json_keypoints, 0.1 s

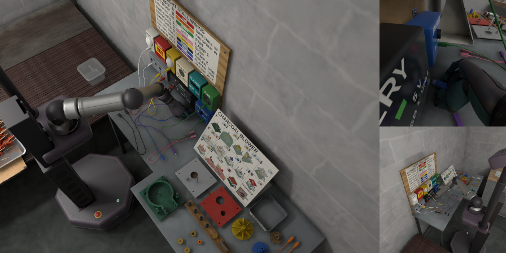R 671 -186 -2, 54 -14 -83, -19 -98 5, 13, tips 17 27 106, 17 67 108, 7 44 74, -10 40 66, -21 39 59. Base. Camera 27 -1000 1634, 32 39 -87, 79 -61 1
{"arm": {"points": [607.0, -168.5, 98.1, 674.4, -169.5, -2.6, 668.2, -201.9, -1.0], "thumb": [17.1, 27.1, 106.1], "index": [17.3, 66.8, 107.7], "middle": [6.6, 43.6, 73.9], "ring": [-9.6, 40.2, 65.8], "little": [-21.0, 39.0, 59.5]}, "base": [0.0, 0.0, 0.000]}

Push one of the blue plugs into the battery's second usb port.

{"arm": {"points": [607.2, -168.5, 96.9, 674.4, -170.3, -3.7, 668.6, -201.1, -2.2], "thumb": [17.1, 29.1, 106.1], "index": [17.2, 64.2, 107.7], "middle": [6.6, 43.6, 73.4], "ring": [-9.7, 40.2, 65.6], "little": [-21.6, 38.8, 59.5]}, "base": [-0.2, 0.0, 0.000]}
